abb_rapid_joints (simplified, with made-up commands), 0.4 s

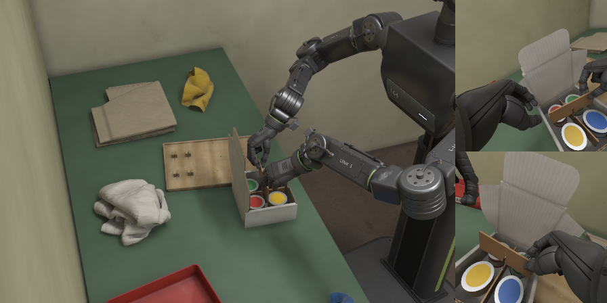R joints 10 51 -32 124 21 -63 74, 465 -198 122, 11 36 -93, 96 -28 1, 0, tips 12 35 105, 19 46 105, 5 46 106, -9 36 47, -18 35 43. L joints 82 24 -102 105 41 -51 90, 499 -65 186, -7 -32 -95, -96 29 -3, 16, tips 13 -25 105, 20 -54 105, 5 -54 105, -8 -34 56, -18 -33 50. Torso joints 803. Base. Camera 1160 945 1371, -34 -66 -67, -89 46 0
T_ROB_R: MoveAbsJ [9.7,51.0,-32.3,124.0,21.4,-63.4,74.4], v10, fine, tool0;
T_ROB_R: g_MoveTo 0.0;
T_ROB_R: Set_thumb [12.3,35.1,104.7];
T_ROB_R: Set_index [19.4,46.5,105.2];
T_ROB_R: Set_middle [5.3,45.8,105.6];
T_ROB_R: Set_ring [-9.0,35.9,46.9];
T_ROB_R: Set_little [-18.4,35.3,42.7];
T_ROB_L: MoveAbsJ [82.1,23.8,-101.9,105.3,41.5,-50.7,89.9], v10, fine, tool0;
T_ROB_L: g_MoveTo 15.9;
T_ROB_L: Set_thumb [12.7,-25.4,105.0];
T_ROB_L: Set_index [19.9,-53.9,105.1];
T_ROB_L: Set_middle [5.1,-53.8,105.4];
T_ROB_L: Set_ring [-8.5,-33.7,55.5];
T_ROB_L: Set_little [-18.2,-33.4,50.3];
Set_torso [802.6];
Set_base [0.0,0.0,0.0];

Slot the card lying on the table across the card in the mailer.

T_ROB_R: MoveAbsJ [10.2,50.8,-32.6,124.1,21.2,-64.3,74.0], v10, fine, tool0;
T_ROB_R: Set_thumb [13.5,48.0,99.8];
T_ROB_R: Set_index [18.3,40.3,102.5];
T_ROB_R: Set_middle [4.7,38.6,102.0];
T_ROB_R: Set_ring [-8.7,35.7,47.1];
T_ROB_R: Set_little [-18.1,35.3,42.7];
T_ROB_L: MoveAbsJ [76.9,18.0,-102.2,99.3,37.1,-50.4,94.6], v150, fine, tool0;
T_ROB_L: g_MoveTo 15.7;
T_ROB_L: Set_thumb [12.8,-25.4,105.0];
T_ROB_L: Set_index [19.8,-54.0,105.2];
T_ROB_L: Set_middle [5.1,-54.0,104.8];
T_ROB_L: Set_ring [-8.6,-34.0,55.1];
T_ROB_L: Set_little [-18.0,-33.4,49.8];
